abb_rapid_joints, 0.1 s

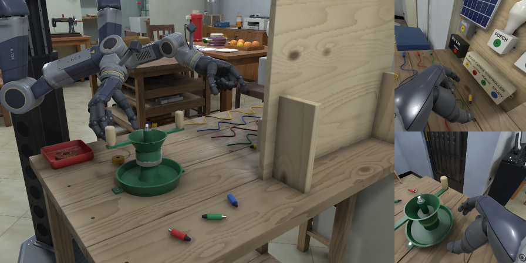R joints -7 6 -17 104 -48 -103 122, 447 -233 919, 54 -10 -83, -18 -98 1, 72, tips 14 3 125, 24 91 126, 7 90 125, -10 40 64, -21 39 58. L joints -47 21 36 91 -23 -47 77, 618 57 971, 58 -55 -60, -69 -73 0, 50, tips 15 -2 124, 15 -91 126, 6 -43 74, -10 -40 66, -22 -39 59. Torso joints 642. Base. Camera 947 -855 1209, -40 84 -36, 90 43 0
T_ROB_R: MoveAbsJ [-7.2,6.0,-17.4,104.3,-48.4,-102.7,121.9], vmax, fine, tool0;
T_ROB_R: g_MoveTo 72.4;
T_ROB_R: Set_thumb [14.5,2.8,124.7];
T_ROB_R: Set_index [23.5,90.6,125.5];
T_ROB_R: Set_middle [6.6,89.8,125.2];
T_ROB_R: Set_ring [-9.8,40.0,64.4];
T_ROB_R: Set_little [-21.2,38.5,57.5];
T_ROB_L: MoveAbsJ [-46.7,20.7,35.6,90.6,-23.2,-46.5,77.4], vmax, fine, tool0;
T_ROB_L: g_MoveTo 50.4;
T_ROB_L: Set_thumb [15.5,-1.7,124.3];
T_ROB_L: Set_index [14.7,-91.1,125.5];
T_ROB_L: Set_middle [6.1,-43.0,74.2];
T_ROB_L: Set_ring [-10.2,-40.5,66.0];
T_ROB_L: Set_little [-21.7,-38.7,59.2];
Set_torso [641.7];
Set_base [0.0,0.0,0.0];

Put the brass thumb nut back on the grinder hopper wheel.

T_ROB_R: MoveAbsJ [-5.4,11.7,-15.3,101.6,-39.5,-111.2,102.2], vmax, fine, tool0;
T_ROB_R: g_MoveTo 72.7;
T_ROB_R: Set_thumb [14.6,2.3,124.7];
T_ROB_R: Set_index [23.5,90.7,125.6];
T_ROB_R: Set_middle [6.6,90.0,125.3];
T_ROB_R: Set_ring [-9.8,40.0,65.7];
T_ROB_R: Set_little [-21.3,38.5,59.2];
T_ROB_L: MoveAbsJ [-46.7,20.7,35.6,90.7,-23.3,-46.6,77.4], vmax, fine, tool0;
T_ROB_L: g_MoveTo 50.3;
T_ROB_L: Set_thumb [15.6,-1.7,124.3];
T_ROB_L: Set_index [14.8,-91.2,125.5];
T_ROB_L: Set_middle [6.1,-43.1,74.3];
T_ROB_L: Set_ring [-10.3,-40.4,66.1];
T_ROB_L: Set_little [-21.3,-38.8,59.0];
Set_base [0.0,-0.1,0.0];
